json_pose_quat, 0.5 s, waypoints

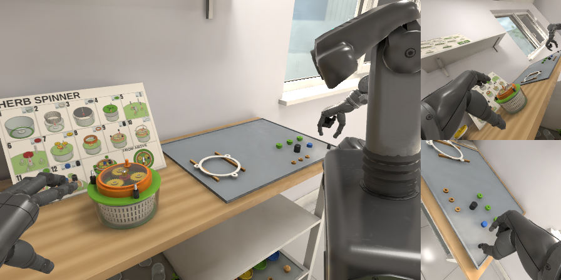R 75 -695 72, 1 1 -100, 99 -12 0, 20, tips 15 22 124, 15 72 126, 6 43 74, -10 41 66, -22 39 59. L 501 156 182, 15 -75 -64, -12 63 -77, 96, tips 15 12 123, 21 -106 124, 4 -106 125, -13 -107 122, -28 -104 102. Base. Camera 182 385 467, 30 -86 -40, -94 -34 2
{"right": {"position": [0.075, -0.695, 0.072], "rotation": [0.002, -0.748, -0.663, -0.005], "gripper": 0.020, "thumb": [0.015, 0.022, 0.124], "index": [0.015, 0.072, 0.126], "middle": [0.006, 0.043, 0.074], "ring": [-0.010, 0.041, 0.066], "little": [-0.022, 0.039, 0.059]}, "left": {"position": [0.501, 0.156, 0.182], "rotation": [0.042, -0.084, 0.903, -0.420], "gripper": 0.096, "thumb": [0.015, 0.012, 0.123], "index": [0.021, -0.106, 0.124], "middle": [0.004, -0.106, 0.125], "ring": [-0.013, -0.107, 0.122], "little": [-0.028, -0.104, 0.102]}, "base": [0.000, 0.000, 0.000]}

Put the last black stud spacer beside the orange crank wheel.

{"right": {"position": [0.061, -0.718, 0.050], "rotation": [0.001, -0.761, -0.649, 0.001], "index": [0.015, 0.071, 0.125], "middle": [0.006, 0.044, 0.074], "little": [-0.021, 0.039, 0.059]}}
